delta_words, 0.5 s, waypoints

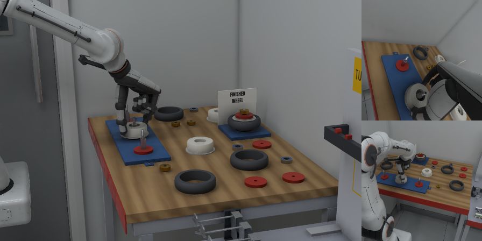R -151 541 1689, -3 100 -5, 65 6 76, 46, tips 22 20 177, 22 110 173, 9 64 89, -15 61 79, -31 60 72. Base. Camera 590, -1 30 95, 100 2 0

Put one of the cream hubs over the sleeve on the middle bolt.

R right 53 up 35 near 27 ccw 1 open 8t500493500i500509504m500498506r500498505l501498505 B500500500
